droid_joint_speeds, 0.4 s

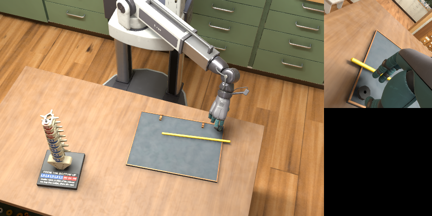R joints -61 85 128 -35 -72 72, 454 540 61, 1 0 -100, 100 -7 1, 37, tips 15 21 122, 24 74 123, 6 74 123, -8 32 78, -18 32 70. Torso joints 630. Base. Camera 1570 564 1615, -58 -15 -80, -29 96 3

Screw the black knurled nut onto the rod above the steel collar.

[-0.01, -0.09, 0.009, -0.02, 0.07, 0.06, 0.65, 0.001, 0.007, 0.000, 0.000, -0.006, 0.000, 0.000, -0.006, 0.001, -0.002, 0.000, 0.001, 0.000, 0.000, 0.000, 0.000, 0.000, 0.000, 0.000]
